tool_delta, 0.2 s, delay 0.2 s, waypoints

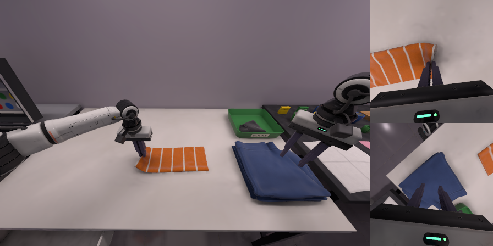R 382 375 256, 0 100 0, -70 0 71, 46. L -207 506 367, -1 100 0, -100 -1 1, 6. Base. Head 0 40. Camera 1376, 0 64 77, 100 0 0

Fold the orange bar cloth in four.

R500501500 L498462455500500499499 B500500500 E501500
